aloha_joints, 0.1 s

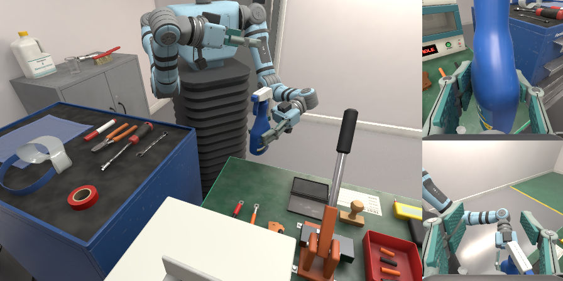R joints 60 6 87 96 -108 -34, 423 -27 438, -16 95 -26, 99 16 0, 79. L joints 26 2 78 75 -83 -74, 476 10 155, 19 -95 -26, -98 -20 0, 55. Torso joints 368. Camera 1024 -350 580, -78 27 -57, 36 93 -5
[0.451, 0.043, 1.364, 1.309, -1.454, -1.284, 0.46, 1.042, 0.106, 1.523, 1.668, -1.884, -0.602, 0.66, 0.368]

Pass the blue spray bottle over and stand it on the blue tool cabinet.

[0.503, 0.124, 1.450, 1.445, -1.621, -1.188, 0.38, 1.041, 0.107, 1.528, 1.669, -1.883, -0.598, 0.66, 0.368]
